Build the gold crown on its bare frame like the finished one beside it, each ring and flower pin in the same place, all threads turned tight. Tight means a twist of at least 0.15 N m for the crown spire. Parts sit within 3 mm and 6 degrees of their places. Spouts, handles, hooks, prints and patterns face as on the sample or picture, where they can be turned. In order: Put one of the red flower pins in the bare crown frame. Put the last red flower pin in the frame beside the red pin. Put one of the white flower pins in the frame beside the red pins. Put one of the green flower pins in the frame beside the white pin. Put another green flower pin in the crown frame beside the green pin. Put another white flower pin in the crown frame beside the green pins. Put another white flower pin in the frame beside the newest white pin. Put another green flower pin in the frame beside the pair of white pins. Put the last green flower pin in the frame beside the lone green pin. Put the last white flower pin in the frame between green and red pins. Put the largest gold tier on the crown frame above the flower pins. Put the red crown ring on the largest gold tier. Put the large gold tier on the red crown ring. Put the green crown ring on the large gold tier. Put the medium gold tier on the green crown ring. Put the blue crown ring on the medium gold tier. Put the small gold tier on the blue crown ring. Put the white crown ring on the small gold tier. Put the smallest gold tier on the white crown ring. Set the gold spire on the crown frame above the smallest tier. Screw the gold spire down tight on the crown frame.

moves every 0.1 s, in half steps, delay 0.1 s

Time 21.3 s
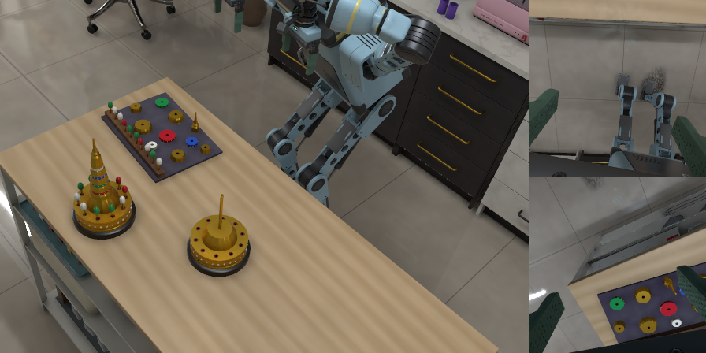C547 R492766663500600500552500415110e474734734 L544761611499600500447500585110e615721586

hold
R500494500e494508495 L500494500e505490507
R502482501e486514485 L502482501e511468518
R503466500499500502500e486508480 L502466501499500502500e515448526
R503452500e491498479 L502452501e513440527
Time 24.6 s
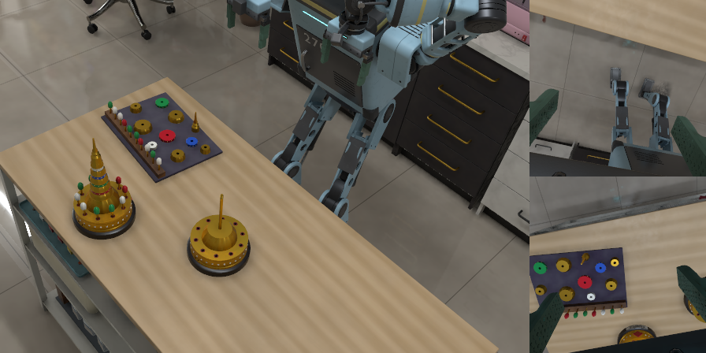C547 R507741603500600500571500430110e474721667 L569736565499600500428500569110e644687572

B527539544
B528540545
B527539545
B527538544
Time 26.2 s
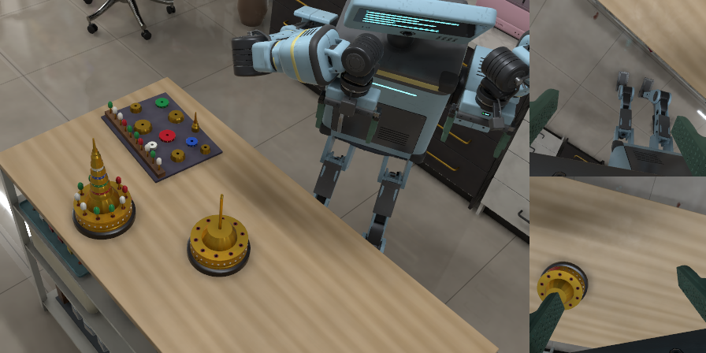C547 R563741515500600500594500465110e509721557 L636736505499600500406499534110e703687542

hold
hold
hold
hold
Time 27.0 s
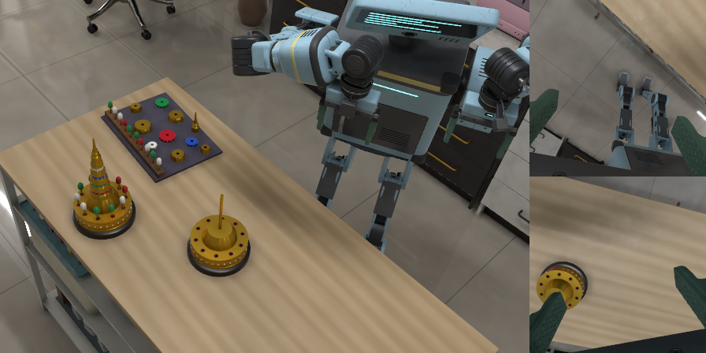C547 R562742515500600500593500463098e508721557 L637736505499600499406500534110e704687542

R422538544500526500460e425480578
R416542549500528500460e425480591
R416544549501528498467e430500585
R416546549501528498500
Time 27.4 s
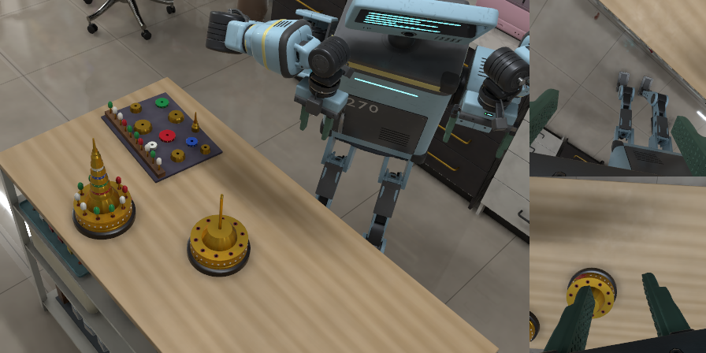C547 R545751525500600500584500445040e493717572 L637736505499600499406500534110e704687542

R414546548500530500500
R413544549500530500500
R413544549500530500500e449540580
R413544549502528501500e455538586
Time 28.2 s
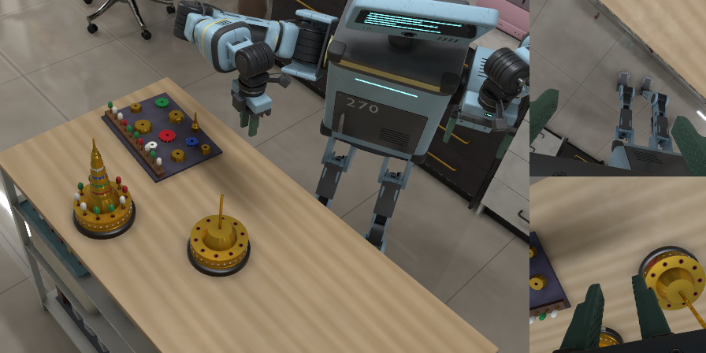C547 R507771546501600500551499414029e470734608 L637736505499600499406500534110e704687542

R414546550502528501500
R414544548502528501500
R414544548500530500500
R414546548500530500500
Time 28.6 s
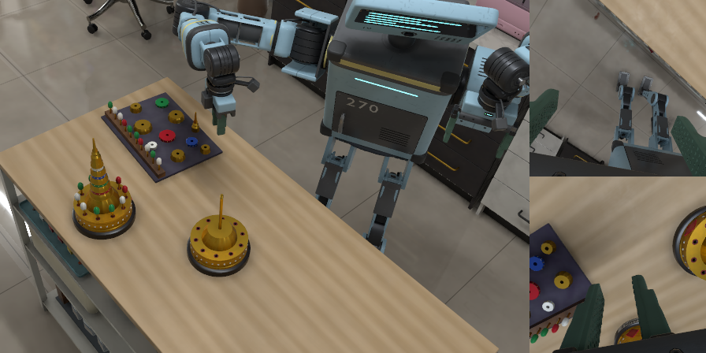C547 R488781557501600500532500405029e467744626 L637736505499600499406500534110e704687542

R414544548500528500500
R414544548500528503500
R416546549500530503500
R414546548500530500500
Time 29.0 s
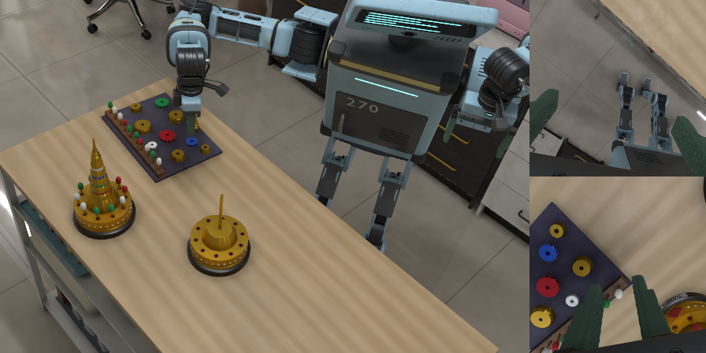C547 R469791567500600500509500400029e469751641 L637736505499600499406500534110e704687542

R413544549500528500500
R414544548500528500500
R414546548500530503500
R416544546500528503500e507512519
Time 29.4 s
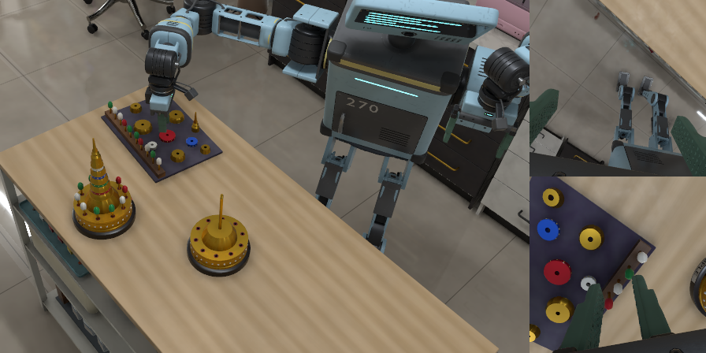C547 R450801578501600500487500401029e472754650 L637736505499600499406500534110e704687542

R420542544500528500500e505510512
R437532536500522500500e503508505 Le500500500
R459518523499514502500
R480510511
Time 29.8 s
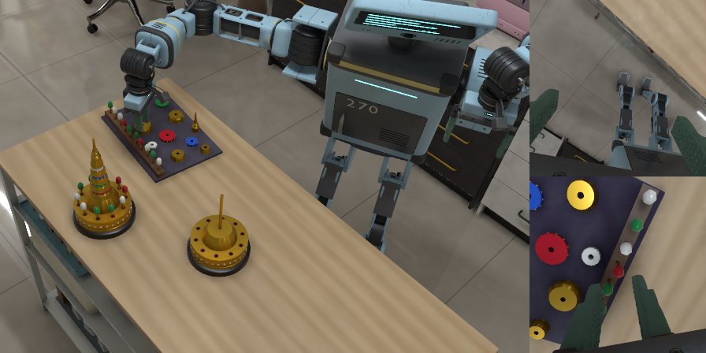C547 R435809587501600500469500405029e473756653 L637736505499600499406500534110e704688542

hold
hold
hold
R501520498
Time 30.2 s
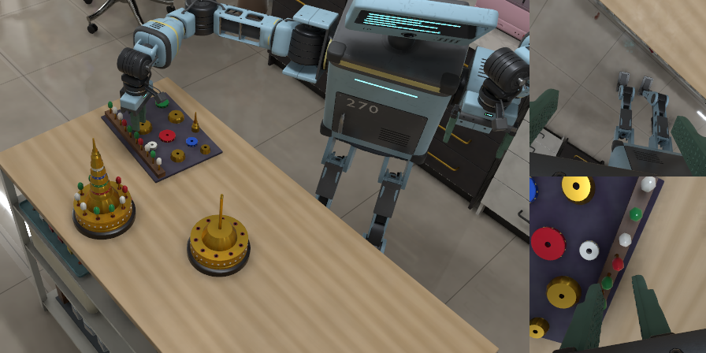C547 R433810588500600500468500405029e473756653 L637736505499600499406500534110e704688541

R501542498
R503562497
R503570497
R501558498500502500500
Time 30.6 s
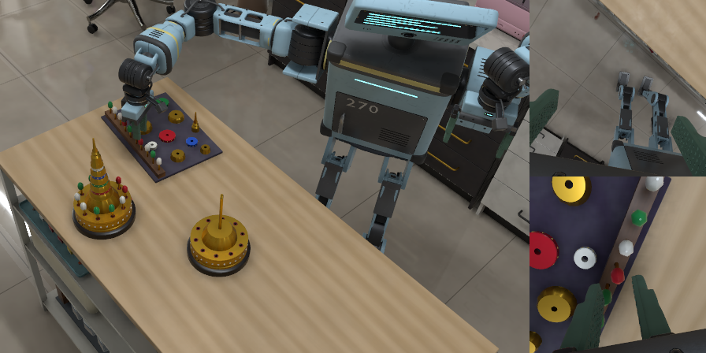C547 R433821587500600500468500405029e473757653 L637736505499600499406500534110e704688542

R500538500
R500516500
hold
hold
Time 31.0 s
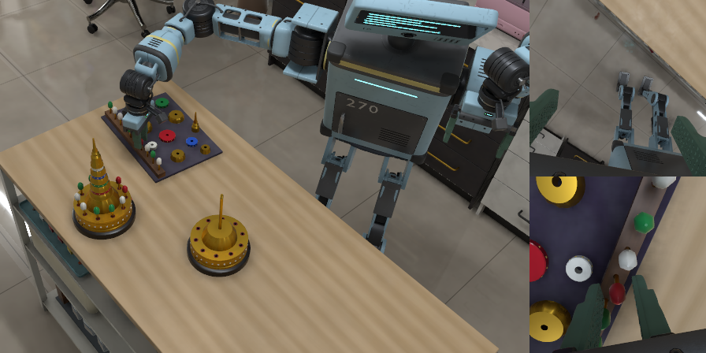C547 R434827587500600500467500406029e472757651 L637736505499600499406500534110e704688542

R500500500500500500471
hold
hold
hold
hold
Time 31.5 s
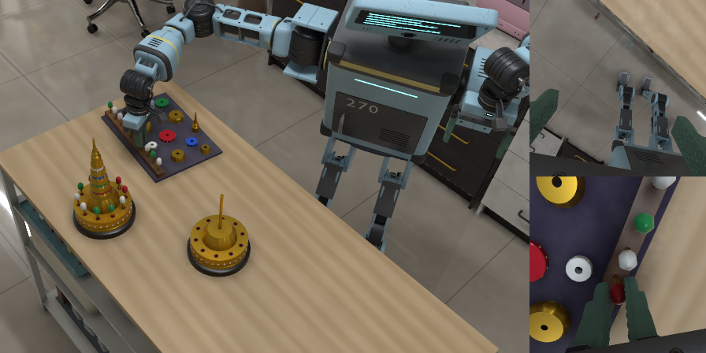C547 R434827587500600500467500406015e472757651 L637736505499600499406500534110e704688542

hold
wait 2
R500484500
R500462500
R501432498500498500500
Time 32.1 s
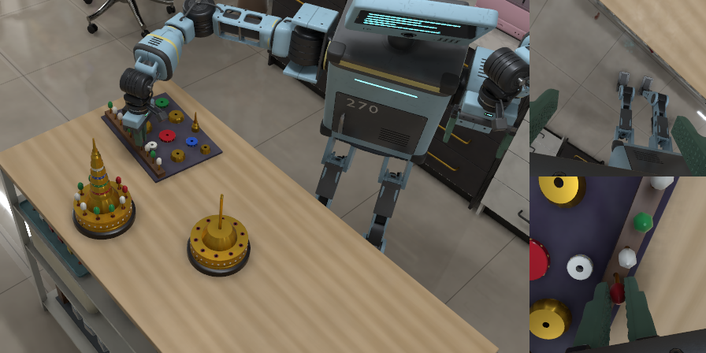C547 R433825587500600500467500406015e472756652 L637736505499600499406500534110e704688541

R507412495500494500500
R519404484502488501500
R529404475502480501500
R538412464501472498500
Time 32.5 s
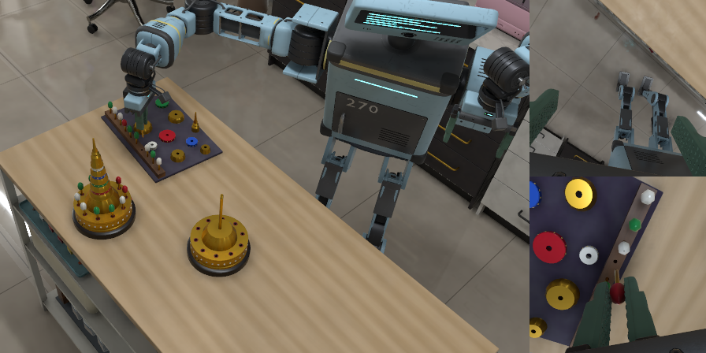C547 R436806585499600500473500404015e473756653 L637736505499600499406500534110e704688541

R546418458501468498500
R551422456500466500500
R552426455500464500500
R553436451501464498500
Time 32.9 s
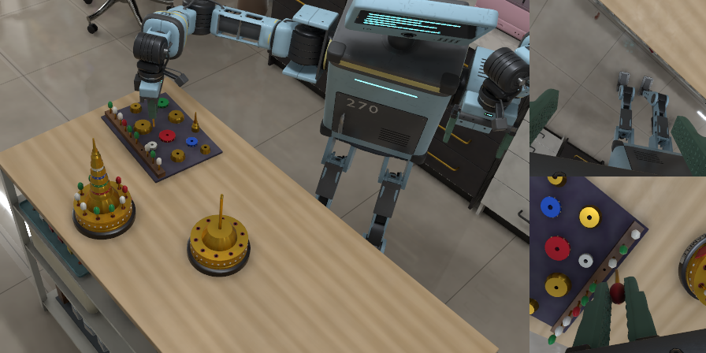C547 R447788576499600500498500400015e471753647 L637736505499600499406500534110e704688542

R553446448501466498500e486478451
R554460443500464500500e489474451
R555474439500464500500e492472451 Le500496500
R558492436500466500500
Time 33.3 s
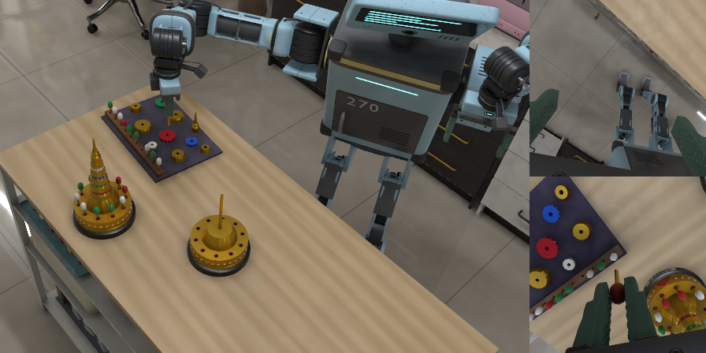C547 R458777564499600500525500403015e468749637 L637736505499600499406500534110e704687542

R559502432498464499500
R560516427498464499500
R558526426500464500500e498484435
R560534425500464500500e502484430
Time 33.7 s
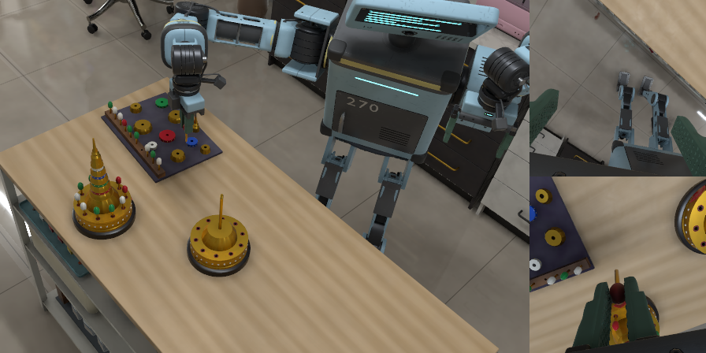C547 R472779549500600500551500414015e467745624 L637736505499600499406500534110e704687542

R559534422498466499500
R560536425498466499500
R560534425500464500500
R560534425500464500500
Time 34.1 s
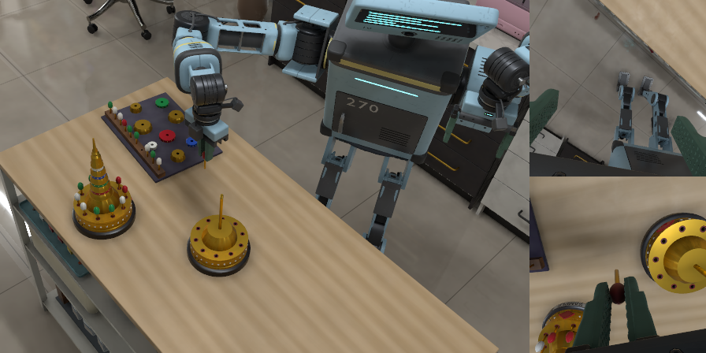C547 R485786532500600500572500430015e468742608 L637736505499600499406500534110e704687542

R555532426500466500500
R543524444497476500500e518498442
R527516465497484500500e512496468
R513508485
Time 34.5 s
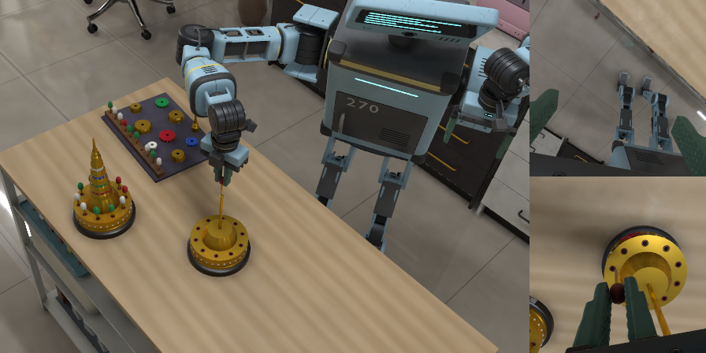C547 R496793518500600500585500448015e472743592 L637737505499600500406500534110e704687542

R504502495500498500500
hold
hold
R497516500
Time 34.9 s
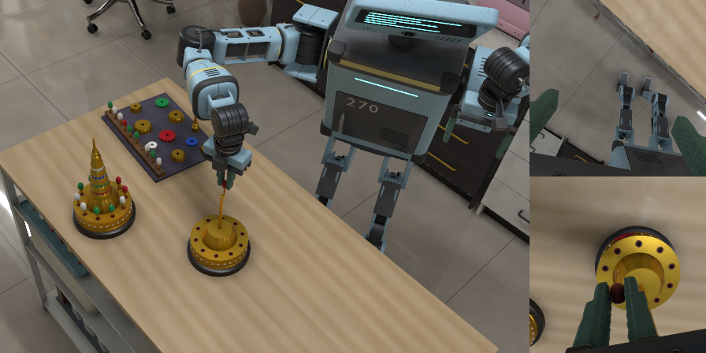C547 R497793517500600500586500450015e473742590 L637736505499600499406500534110e704687542

R497536500
R499562502
R498578499
R500568500
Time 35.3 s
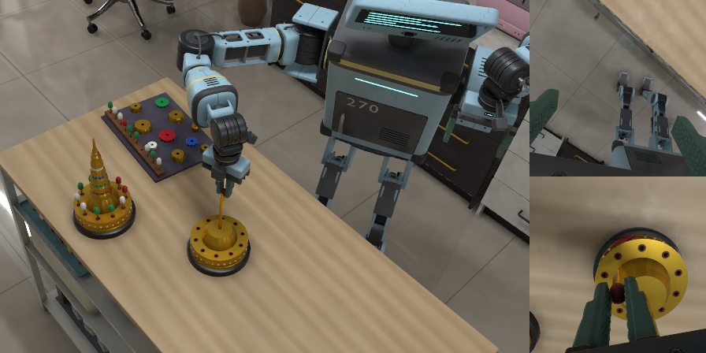C547 R496803517500600500586500450015e473746590 L637736505499600499406500534110e704687542

R500546500
R500522500
hold
hold
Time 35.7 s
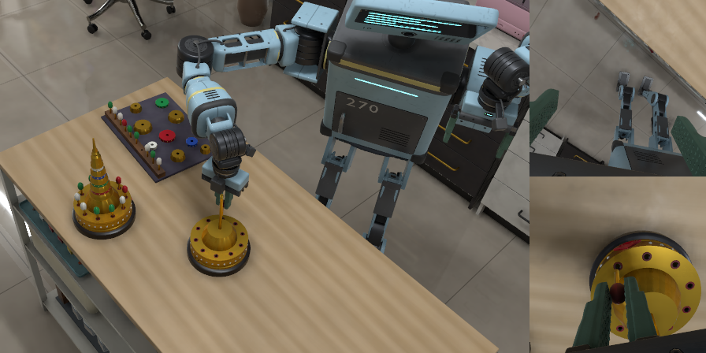C547 R496812517500600500586500450015e473750589 L637736505499600499406500534110e704687542

hold
R501508498
R503516497
R501520498
R500520500
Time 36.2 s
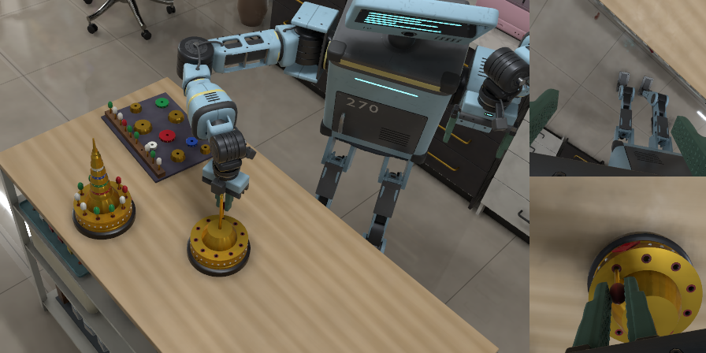C547 R497814517500600500586500450014e473751589 L637736505499600499406500534110e704687542

R500522500
R500522500
R499518502
R499514502e500498500
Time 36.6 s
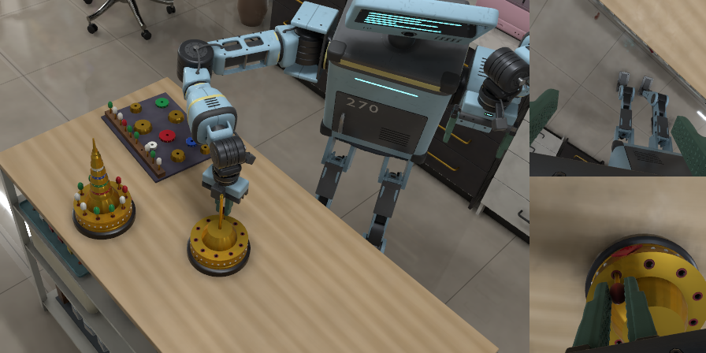C547 R497819517500600500586500450014e473753589 L637736505499600499406500534110e704687542

R500508500
hold
R500504500
hold
R500504500500500497511
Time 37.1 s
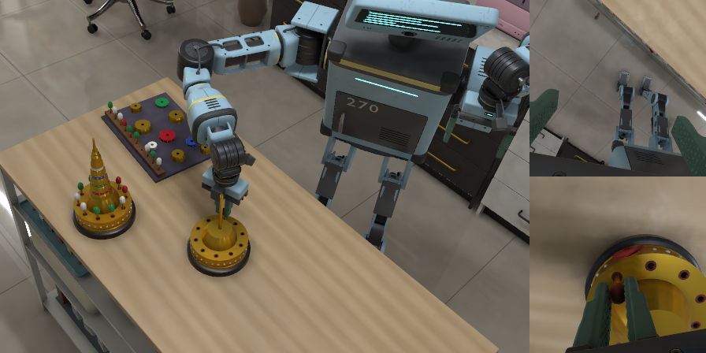C547 R496820517499600500586500450014e473753589 L637736505499600499406500534110e704687542

hold
R500502500500500500500
hold
hold
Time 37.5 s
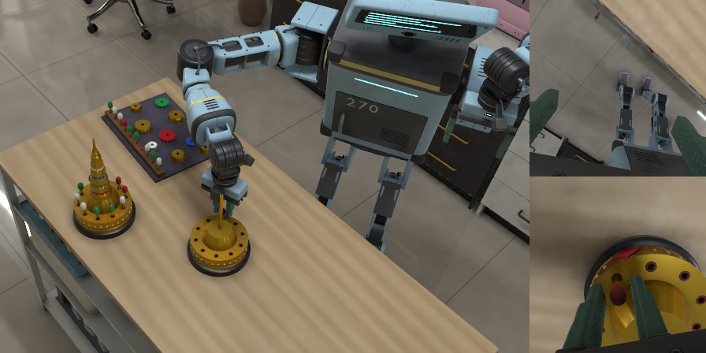C547 R496820517500600500586500450025e473753589 L637736505499600499406500534110e704687542

hold
hold
R500482500
R496462505500502500500
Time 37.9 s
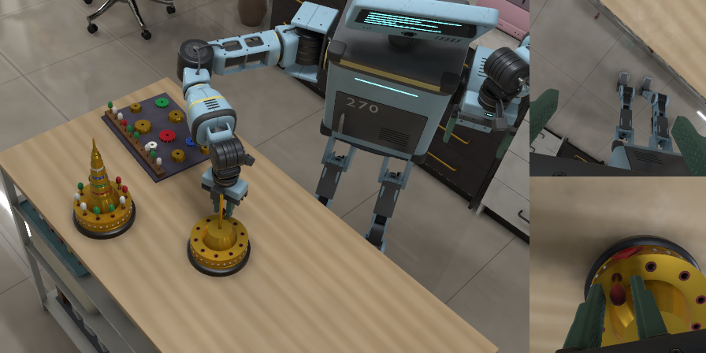C547 R496820517500600500586500450025e473753589 L637736505499600499406500534110e704687542

R480446523500510500500
R462444544500520500503
R447468565500528500500
R436496577500532500500
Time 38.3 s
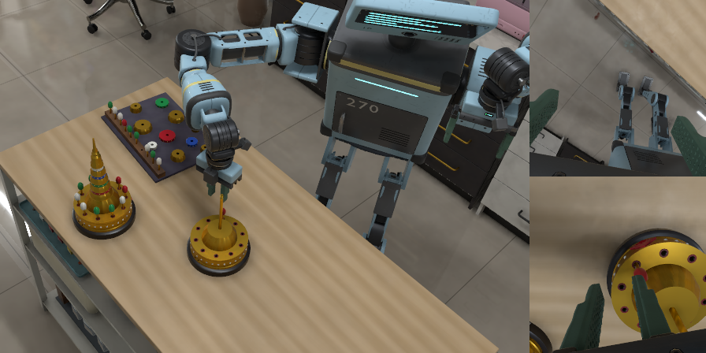C547 R491809523500600499581500441028e471749595 L637736505499600499406500534110e704687542

R430508582501536498500
R430508582501536498500
R428508583500536500500
R431508583500536500500
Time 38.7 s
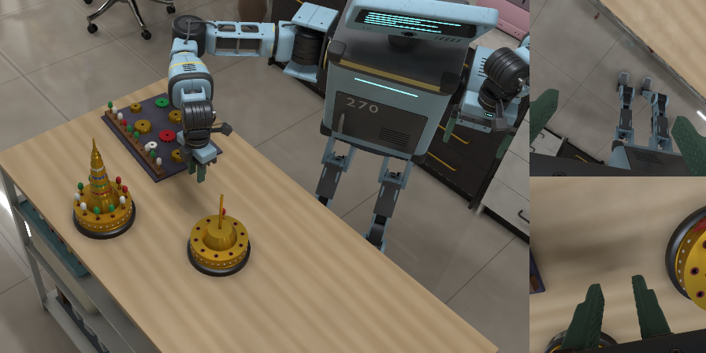C547 R475810541500600500562500422028e467751615 L637736505499600500406500534110e704687542

R430510582500536500500
R430510582502536501500
R428508583502536501500
R430508582500536500500
